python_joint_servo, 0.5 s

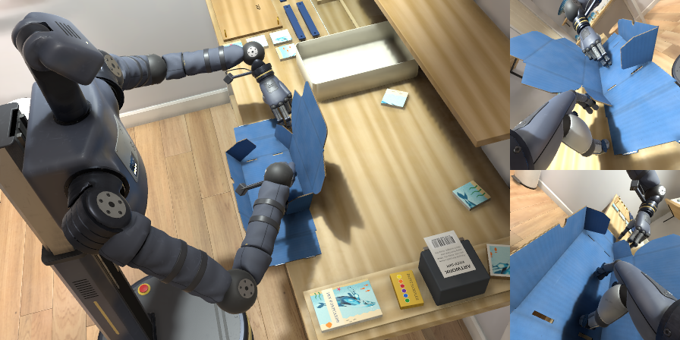R joints 42 19 -65 93 57 -59 -32, 463 61 797, 15 1 -99, 3 100 1, 81, tips 14 0 124, 23 96 126, 7 96 125, -10 41 64, -21 39 58. L joints 22 49 -21 80 98 -70 -84, 521 323 817, 19 -15 -97, -18 97 -18, 60, tips 15 -9 125, 24 -84 125, 6 -85 125, -10 -40 66, -22 -39 60. Torso joints 701. Base. Camera 350 -924 2030, 3 66 -75, 97 -19 -13
right.servo_j([0.733, 0.323, -1.135, 1.629, 0.989, -1.034, -0.554])
right.gripper.move(0.081)
right.move_thumb(0.014, 0.000, 0.124)
right.move_index(0.023, 0.096, 0.126)
right.move_middle(0.007, 0.096, 0.125)
right.move_ring(-0.010, 0.041, 0.064)
right.move_little(-0.021, 0.039, 0.058)
left.servo_j([0.388, 0.861, -0.371, 1.394, 1.705, -1.228, -1.474])
left.gripper.move(0.060)
left.move_thumb(0.015, -0.009, 0.125)
left.move_index(0.024, -0.084, 0.125)
left.move_middle(0.006, -0.085, 0.125)
left.move_ring(-0.010, -0.040, 0.066)
left.move_little(-0.022, -0.039, 0.060)
torso.move(0.701)
base.move(0.000, 0.000, 0.000)

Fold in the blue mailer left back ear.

right.servo_j([0.722, 0.324, -1.142, 1.603, 0.992, -1.020, -0.575])
right.gripper.move(0.083)
right.move_thumb(0.015, -0.002, 0.124)
right.move_index(0.024, 0.095, 0.126)
right.move_little(-0.021, 0.039, 0.057)
left.servo_j([0.218, 0.904, -0.333, 1.715, 1.616, -1.044, -1.418])
left.gripper.move(0.061)
left.move_index(0.023, -0.084, 0.126)
left.move_middle(0.006, -0.084, 0.125)
left.move_little(-0.021, -0.040, 0.060)
